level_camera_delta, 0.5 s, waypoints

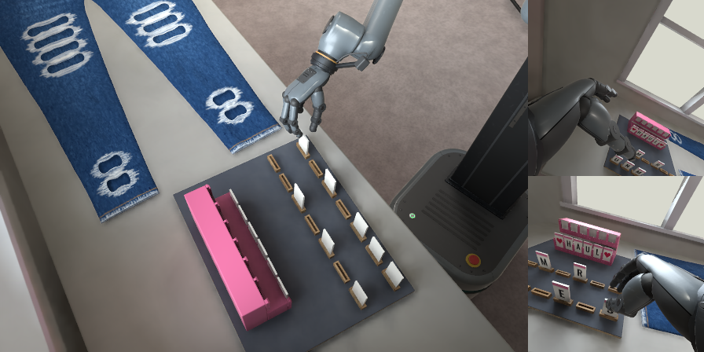R 63 836 616, 5 89 -44, -91 -14 -38, 23, tips 17 27 124, 25 66 124, 6 66 125, -13 41 67. L 392 548 209, -78 47 42, 48 0 88, 96, tips 17 13 122, 29 -106 124, 6 -107 125, -18 -107 121. Camera 946, -3 86 51, 100 4 0

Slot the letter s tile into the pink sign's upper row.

R501519502500500500490t500506500i500496500m500494500r500500500 L500500500
